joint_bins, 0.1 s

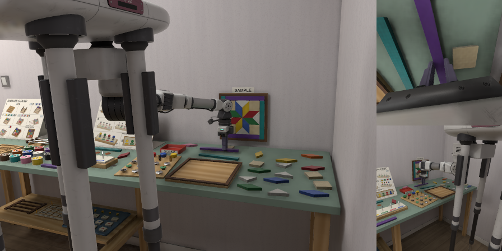R joints -10 86 100 51 87 80 48, 889 -173 28, -1 1 -100, 100 2 -1, 23. Torso joints 668. Base. Camera -584 -583 479, 90 38 -21, 38 -93 -4

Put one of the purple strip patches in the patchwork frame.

126 133 126 133 126 132 126 43 128 128 128 128
